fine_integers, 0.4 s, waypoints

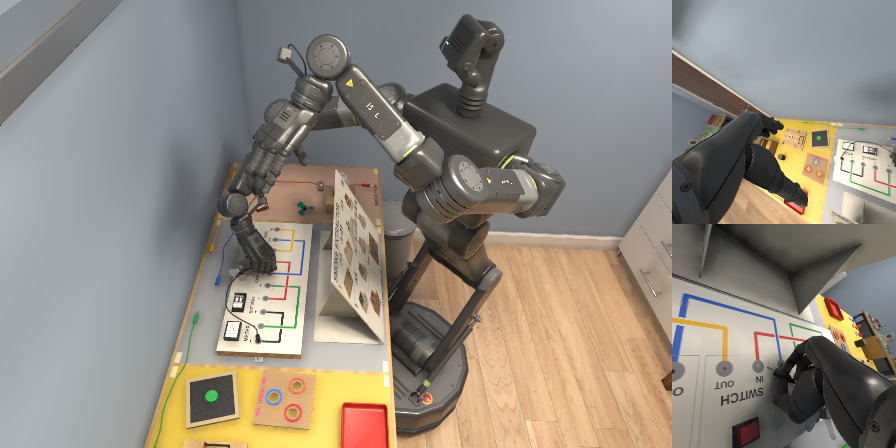R 433 -284 31, 12 2 -99, -19 98 0, 1, tips 18 34 106, 19 57 108, 7 44 68, -9 40 60, -21 39 54. L 501 -60 577, 0 0 -100, -100 0 0, 96, tips 15 12 123, 21 -106 124, 4 -106 125, -13 -107 122, -28 -104 102. Base. Camera 881 507 1118, -48 -52 -70, -75 66 4
43316,-28405,3077,-2904,30049,194,78,1788,3439,10565,1857,5677,10772,650,4358,6785,-942,4001,5998,-2060,3935,5426,50146,-5987,57666,-22215,22190,48,9600,1506,1198,12309,2109,-10566,12424,400,-10620,12530,-1253,-10689,12155,-2814,-10438,10222,0,0,0

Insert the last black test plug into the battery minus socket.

43880,-28312,6443,-2042,30135,166,14,1886,4077,10319,1973,4890,10356,653,4359,6343,-1041,4130,5648,-2108,4074,5127,50137,-6000,57670,-22213,22186,42,9600,1506,1198,12309,2109,-10566,12424,400,-10620,12530,-1253,-10689,12155,-2814,-10438,10222,13,14,4
